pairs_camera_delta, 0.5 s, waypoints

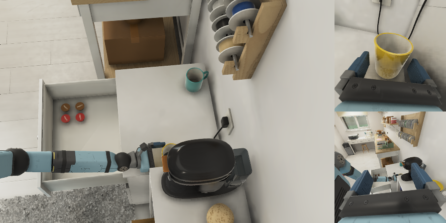R -154 382 694, 10 -87 48, 99 5 -11, 94. L -13 187 1525, 97 -9 24, 18 90 -40, 94. Camera 1515, 4 -42 -91

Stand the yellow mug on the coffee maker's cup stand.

R: position x=+0 y=+0 z=+0 | L: position x=+27 y=-2 z=+6 rotation rx=+0.0 ry=-0.2 rz=+0.1 grip=-1
